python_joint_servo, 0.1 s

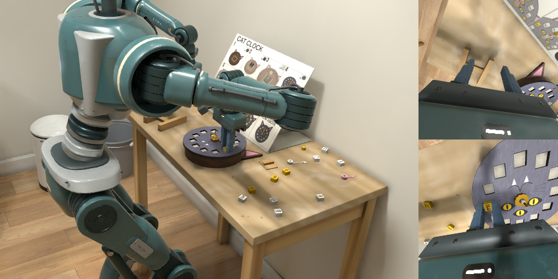R joints 79 38 -98 124 -105 83 88, 334 -109 837, -1 0 -100, 2 100 0, 17. L joints 103 55 -116 124 -92 73 -88, 367 214 878, -1 0 -100, 42 -91 0, 60. Torso joints 364. Base. Camera -382 -1105 1519, 48 74 -47, 85 -53 4
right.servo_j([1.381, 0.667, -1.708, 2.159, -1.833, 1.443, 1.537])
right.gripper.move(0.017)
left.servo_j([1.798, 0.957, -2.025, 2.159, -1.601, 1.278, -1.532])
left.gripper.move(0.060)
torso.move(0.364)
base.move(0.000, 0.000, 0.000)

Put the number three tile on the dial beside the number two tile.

right.servo_j([1.380, 0.667, -1.708, 2.159, -1.834, 1.443, 1.537])
right.gripper.move(0.032)
